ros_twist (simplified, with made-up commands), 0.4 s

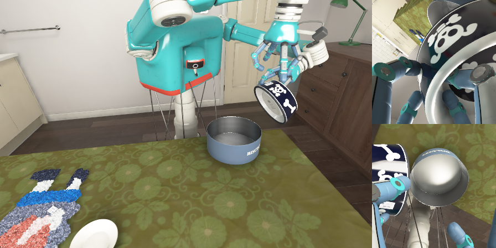R 514 -180 1063, -9 -4 -100, -83 -55 9, 58, tips 0 -42 122, 94 0 110, 0 30 113, -95 0 110. L 460 -57 963, -48 -75 -46, 26 38 -89, 31, tips 0 18 120, 27 0 123, 0 -26 124, -22 0 122. Camera 693 -745 1235, -58 63 -52, 76 65 -7

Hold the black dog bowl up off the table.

right_twist: {linear: {x: 0.018, y: 0.081, z: -0.033}, angular: {x: 0.02, y: -0.07, z: 0.66}}
right_gripper: {position: 0.036}
right_thumb: {thumb_x: 0.000, thumb_y: 0.034, thumb_z: -0.022}
right_index: {index_x: 0.000, index_y: 0.000, index_z: 0.000}
right_middle: {middle_x: 0.000, middle_y: -0.007, middle_z: -0.002}
right_ring: {ring_x: 0.000, ring_y: 0.000, ring_z: 0.000}
left_twist: {linear: {x: 0.071, y: -0.016, z: -0.070}, angular: {x: -0.33, y: 0.27, z: 0.44}}
left_gripper: {position: 0.016}
left_thumb: {thumb_x: 0.000, thumb_y: 0.000, thumb_z: 0.000}
left_index: {index_x: 0.000, index_y: 0.000, index_z: 0.000}
left_middle: {middle_x: 0.000, middle_y: 0.000, middle_z: 0.000}
left_ring: {ring_x: 0.000, ring_y: 0.000, ring_z: 0.000}
